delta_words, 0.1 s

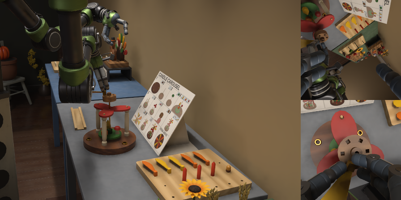R -184 425 1419, 33 93 -16, 18 -23 -96, 10, tips 0 -15 145, 12 10 144, -12 15 146. L -145 235 1617, 35 62 -70, 83 -55 -6, 70, tips 0 44 145, 12 -43 146, -12 -43 146. Base. Camera 685, 1 32 95, 100 -3 0

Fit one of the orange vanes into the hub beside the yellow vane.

R right 7 up 15 away 8 cw 1 tipright 1 open 9t500496500i500508502m500503501 L right 0 open 1t500501500i500500500m500500500 B500500500
